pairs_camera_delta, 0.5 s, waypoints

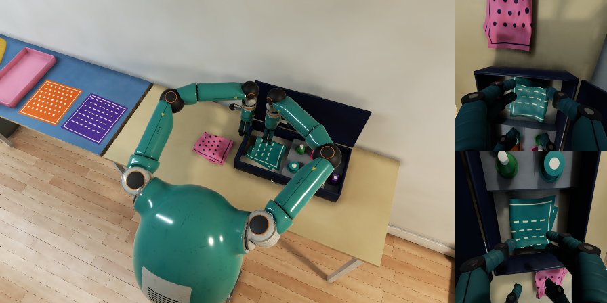R 186 -70 1408, 1 57 82, -37 76 -53, 47, tips 0 -32 145, 12 32 147, -12 31 147. L 88 -101 1432, 1 57 82, 38 -76 53, 47, tips 0 33 145, 12 -32 146, -12 -31 147. Base. Camera 1329, -4 -50 -87

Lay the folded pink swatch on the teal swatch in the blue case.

R: position x=-189 y=-32 z=+38 rotation rx=-0.1 ry=-0.2 rz=+0.2 grip=+1 thumb thumb_x=+0 thumb_y=-1 thumb_z=+0 index index_x=+0 index_y=+1 index_z=+0 middle middle_x=+0 middle_y=+1 middle_z=+0 | L: position x=-190 y=-33 z=+39 rotation rx=-0.3 ry=-0.3 rz=+0.1 grip=+1 thumb thumb_x=+0 thumb_y=+1 thumb_z=+0 index index_x=+0 index_y=-1 index_z=+0 middle middle_x=+0 middle_y=-1 middle_z=+0 | base forward=+0 left=+0 turn_left=+0.0
